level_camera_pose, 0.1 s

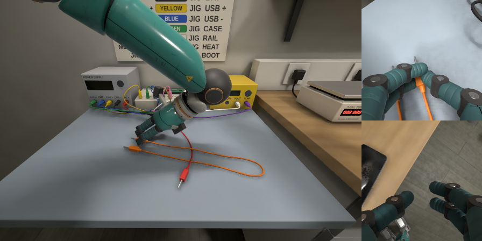R 523 35 52, 34 94 0, 56 -20 -80, 19, tips 0 -19 146, 12 18 147, -12 17 147. L -104 248 326, -72 67 19, 51 32 80, 0, tips 0 8 144, 12 -1 143, -12 -13 147. Base. Head 24 31. Camera 267, 0 52 86, 100 0 0
R631509263534594500556480420019t500500500i500500500m500500500 L474562331428567519551532580000t500500500i500500500m500500500 B500500500 E500500

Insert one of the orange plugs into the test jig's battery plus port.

Ri500500499 L474560331428567519551532580000t500475484i500515491m500528486 E499501
